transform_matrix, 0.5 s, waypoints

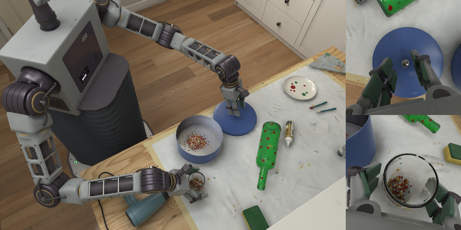R 627 -270 42, 62 36 -70, 50 -86 0, 95. L 717 103 76, 32 -9 -94, -31 -95 -1, 41. Camera 658 -592 1018, -18 52 -83, 96 27 -4
right matrix: 0.603 0.504 0.618 0.627 0.353 -0.864 0.360 -0.270 0.716 0.001 -0.699 0.042; gripper: 0.095
left matrix: 0.896 -0.306 0.320 0.717 -0.291 -0.952 -0.094 0.103 0.334 -0.009 -0.943 0.076; gripper: 0.041

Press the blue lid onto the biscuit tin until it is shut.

right matrix: 0.603 0.504 0.619 0.626 0.352 -0.864 0.360 -0.271 0.716 0.001 -0.698 0.042; gripper: 0.096
left matrix: 0.896 -0.306 0.321 0.731 -0.292 -0.952 -0.094 0.096 0.334 -0.009 -0.942 0.036; gripper: 0.034
